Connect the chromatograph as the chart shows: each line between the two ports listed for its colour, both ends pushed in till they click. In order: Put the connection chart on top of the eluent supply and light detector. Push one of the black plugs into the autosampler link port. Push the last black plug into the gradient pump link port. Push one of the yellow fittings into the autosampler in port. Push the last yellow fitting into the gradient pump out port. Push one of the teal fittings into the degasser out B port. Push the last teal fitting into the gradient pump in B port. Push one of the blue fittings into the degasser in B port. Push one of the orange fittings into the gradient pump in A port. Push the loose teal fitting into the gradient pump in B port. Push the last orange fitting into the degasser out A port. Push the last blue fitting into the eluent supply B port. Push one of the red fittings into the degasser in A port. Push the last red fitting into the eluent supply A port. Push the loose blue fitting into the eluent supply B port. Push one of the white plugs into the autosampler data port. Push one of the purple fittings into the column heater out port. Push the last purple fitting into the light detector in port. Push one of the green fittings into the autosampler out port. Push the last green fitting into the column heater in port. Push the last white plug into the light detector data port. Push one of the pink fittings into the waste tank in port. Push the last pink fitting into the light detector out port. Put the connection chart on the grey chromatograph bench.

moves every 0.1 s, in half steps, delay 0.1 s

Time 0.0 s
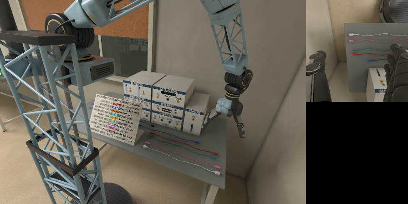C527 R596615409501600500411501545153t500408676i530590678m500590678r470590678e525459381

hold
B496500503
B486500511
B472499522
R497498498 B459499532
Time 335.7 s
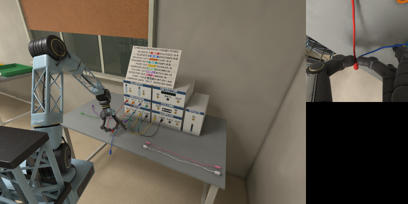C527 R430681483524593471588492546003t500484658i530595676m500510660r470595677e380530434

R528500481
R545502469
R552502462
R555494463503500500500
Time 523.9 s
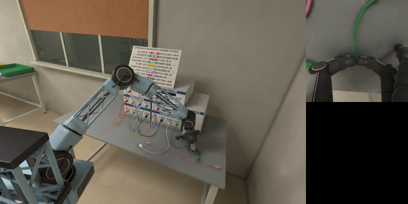C527 R576691457524596518485485598000t500488658i530599674m500505660r470595676e462565447

Rt500477506i500515491m500530507r500522487
Rt500475506i500513492m500536507r500518487
Rt500474505i500514490m500521503r500512490
Rt500475505i500511491m500508501r500505496
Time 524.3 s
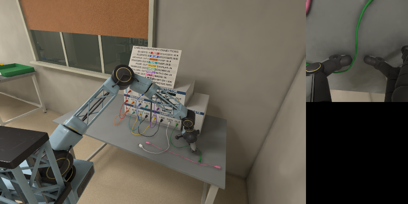C527 R576690458524596516486487598041t500472660i530616664m500536667r470618662e461565448

Rt500476504i500507494r500509492
Rt500479504m500499500r500508493
Rt500484504r500504496
Rt500488503
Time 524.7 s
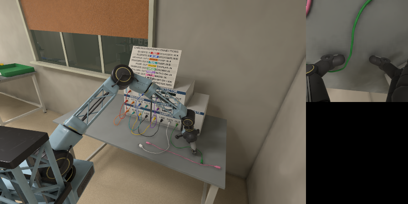C527 R576690458525596515486488598059t500457660i530625657m500540667r470625657e460565448

Rt500490502
R500512497t500492502e504506502
R500506497
R500500497t500494504
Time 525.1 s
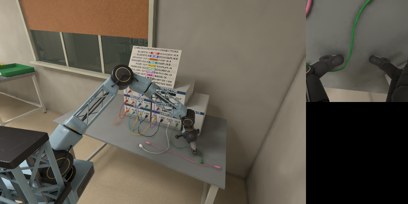C527 R576690458524596515486488598060t500457659i530625657m500540667r470625656e460566449

R500490494t500496504
R502480496t500498504
R502472499t500500503
R500466500t500505502
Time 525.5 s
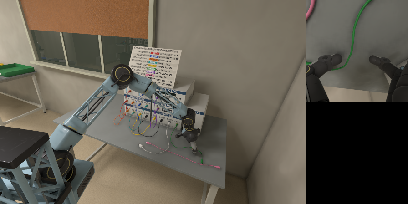C527 R577687457524596516486487598064t500452664i530625657m500540667r470625656e459564448

R498464501t500506501
R500468500
R500482500
hold
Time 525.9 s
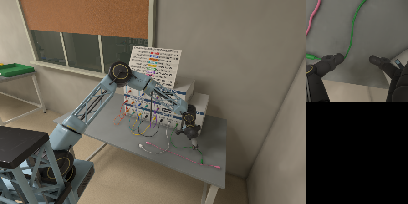C527 R577680457524596516486487598059t500457665i530625657m500540667r470625656e457561447

hold
hold
R503496492500516500500t500503497m500497496
R508494485499532498500t500506493m500493493e484518527
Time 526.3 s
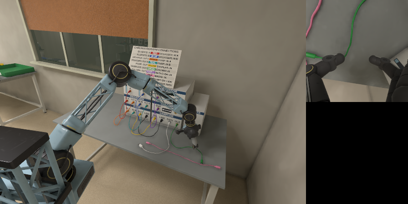C527 R577680457524596516487487598058t500458665i530625657m500539667r470625656e457561447

R513492478499548498500t500509493m500491494e480530541
R514492474499560498500t500509496m500490497e478540548
R516492467496568498500t500507498m500491499e481550551
R518492466496574498500t500505500e488562553
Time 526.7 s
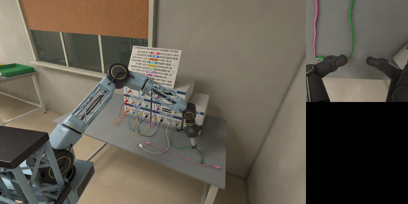C527 R580678452529596505525487596037t500468658i530625657m500529661r470625656e453569456

R519492464496576498500t500504501m500494500e497570551
R519494464496576498500t500505501m500495500e509576543
R518498463497576500500e518578532
R518502463497576500500t500504500e530578522
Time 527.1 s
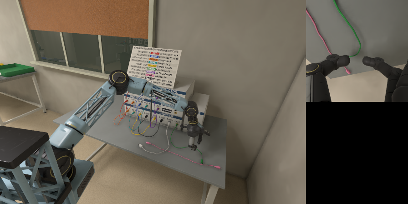C527 R583677444527595487572489568025t500473658i530625657m500521660r470625656e454584465

R520504462496576501500t500503500e542574508
R520508462496576501500t500500499i500499501m500497499r500499501e553570496
R518510463498574501500t500503497i500495504m500492496r500494505e558564487
R515510468498564501500t500500499i500499500m500500499r500500501
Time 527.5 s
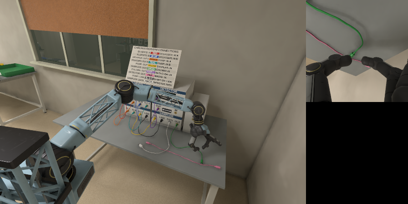C527 R587678436515595473598490519020t500476658i530624657m500519660r470624657e464599465

R513506473498554501500t500501501i500501499m500503501
R510504481498540501500
R508504485500528500500t500501501
R503502492500514500500
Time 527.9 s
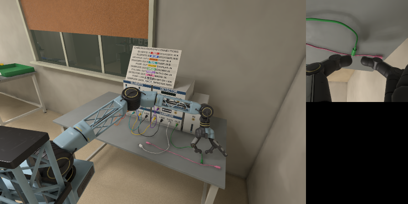C527 R589679430503595469598491483020t500477658i530624657m500520660r470624657e473605461

hold
R500498500500500500500
hold
R500504500
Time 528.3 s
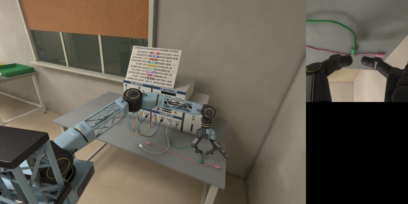C527 R590679430502595469597491479019t500478658i530624657m500520660r470624657e474605460

R499520498
R497538497e498522507
R497550497e499528508
R496550498500498500500e499526508
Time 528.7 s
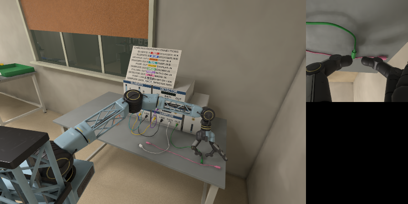C527 R589686429502595469597491479019t500478658i530624657m500520660r470624657e474609461

R497540497
R499528498
R498512501
hold
